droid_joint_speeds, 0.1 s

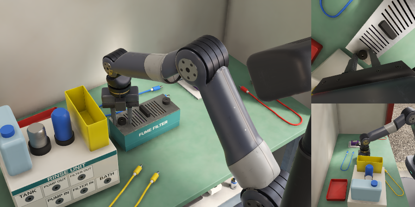R joints -4 45 67 0 68 42, 596 35 99, 0 0 -100, -61 -79 0, 36. Torso joints 424. Base. Camera -229 624 1037, 57 -50 -65, -67 -75 0

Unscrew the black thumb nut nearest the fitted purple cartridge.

[0.00, 0.01, -0.02, -0.01, 0.03, 0.05, 1.00, 0.000, 0.000, 0.000, 0.00]
